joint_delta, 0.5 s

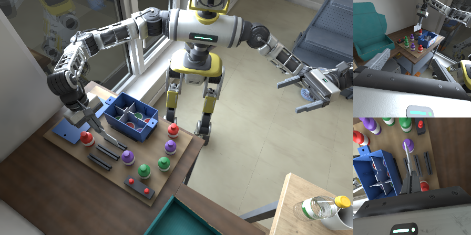R joints 83 55 -64 75 -85 95 -44, 531 -330 181, 14 30 -94, 90 -43 0, 2. L joints 23 59 22 105 -55 90 -47, 385 301 320, 32 -89 -32, -95 -28 -17, 110. Torso joints 407. Base. Camera 853 -41 837, -53 -3 -85, -13 99 5

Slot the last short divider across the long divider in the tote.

R493553505656470466797498 B500500500
